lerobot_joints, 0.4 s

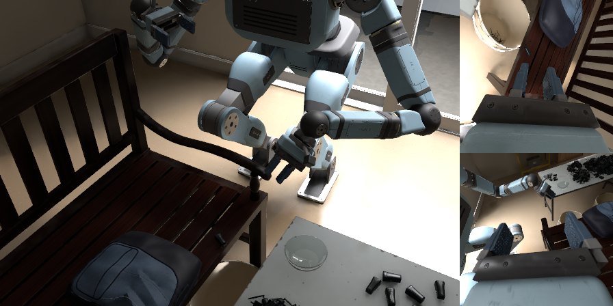R joints 16 31 -5 139 -89 70 -23, 406 -167 498, 19 96 -22, 98 -20 0, 94. L joints 15 39 -26 115 35 -60 67, 584 259 244, 65 -34 -68, 24 -76 61, 30. Torso joints 41. Camera 1482 714 1131, -65 -43 -63, -53 85 -4
{"right_j1.pos": 15.6, "right_j2.pos": 30.6, "right_j3.pos": -4.6, "right_j4.pos": 138.6, "right_j5.pos": -88.7, "right_j6.pos": 70.5, "right_j7.pos": -23.1, "right_grip.pos": 100, "left_j1.pos": 15.2, "left_j2.pos": 38.9, "left_j3.pos": -26.5, "left_j4.pos": 115.1, "left_j5.pos": 35.4, "left_j6.pos": -60.1, "left_j7.pos": 66.8, "left_grip.pos": 32, "t1.pos": 41.2}

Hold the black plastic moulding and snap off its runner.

{"right_j1.pos": 15.6, "right_j2.pos": 30.6, "right_j3.pos": -4.5, "right_j4.pos": 138.5, "right_j5.pos": -88.6, "right_j6.pos": 70.5, "right_j7.pos": -23.2, "right_grip.pos": 100, "left_j1.pos": 27.5, "left_j2.pos": 33.2, "left_j3.pos": -42.7, "left_j4.pos": 98.5, "left_j5.pos": 31.4, "left_j6.pos": -58.7, "left_j7.pos": 43.7, "left_grip.pos": 32, "t1.pos": 41.3}
